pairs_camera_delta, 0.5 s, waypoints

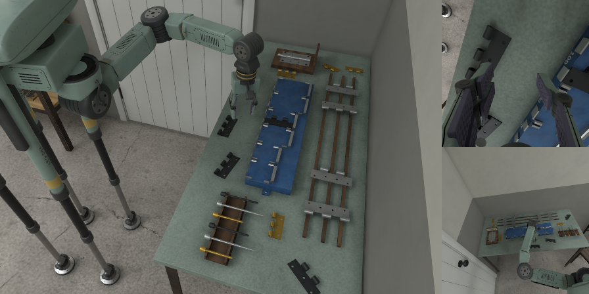R 75 -125 1170, -2 67 74, 99 -9 10, 54. Base. Camera 869, 0 -67 -75

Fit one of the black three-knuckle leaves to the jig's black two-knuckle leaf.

position x=-49 y=+12 z=+16 rotation rx=+0.2 ry=+17.6 rz=+23.9
